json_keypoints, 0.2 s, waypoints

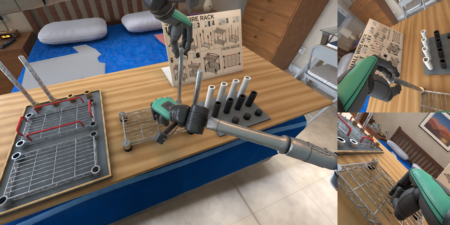R 524 99 233, 28 28 -92, 64 66 40, 0, tips 21 44 80, 17 51 125, 6 44 74, -10 40 66, -22 38 60. L 638 24 441, 0 1 -100, -83 56 0, 14, tips 17 -31 124, 26 -64 126, 5 -57 123, -10 -43 56, -22 -41 51. Base. Head 6 39. Camera 142 8 683, 68 8 -73, 10 -100 -1
{"right": {"points": [490.5, 65.7, 343.4, 517.8, 92.6, 229.3, 530.6, 105.7, 237.2], "thumb": [21.2, 44.1, 80.4], "index": [16.7, 50.7, 125.3], "middle": [5.9, 43.7, 74.4], "ring": [-9.8, 40.2, 66.5], "little": [-22.3, 38.4, 60.2]}, "left": {"points": [637.7, 23.3, 561.2, 623.9, 33.8, 441.3, 652.0, 14.7, 441.2], "thumb": [16.6, -31.5, 123.8], "index": [25.9, -64.4, 125.8], "middle": [5.3, -56.5, 123.3], "ring": [-10.4, -42.7, 56.2], "little": [-22.1, -41.4, 50.9]}, "base": [0.0, 0.0, 0.000], "head": [0.099, 0.684]}

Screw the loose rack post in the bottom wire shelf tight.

{"right": {"points": [492.1, 65.3, 328.1, 517.4, 89.8, 213.0, 530.4, 103.1, 220.4], "thumb": [21.5, 44.0, 80.6], "index": [16.7, 49.1, 124.4], "middle": [5.9, 43.5, 74.9], "ring": [-9.8, 40.2, 66.4], "little": [-22.3, 38.4, 60.1]}, "left": {"points": [639.4, 22.4, 559.9, 617.3, 26.7, 440.0, 661.0, 19.9, 439.8], "thumb": [15.6, -27.5, 124.8], "index": [23.9, -66.4, 125.8], "middle": [6.3, -65.5, 125.3], "ring": [-10.4, -41.7, 60.2], "little": [-22.2, -40.4, 54.9]}, "base": [0.0, -0.2, 0.000]}
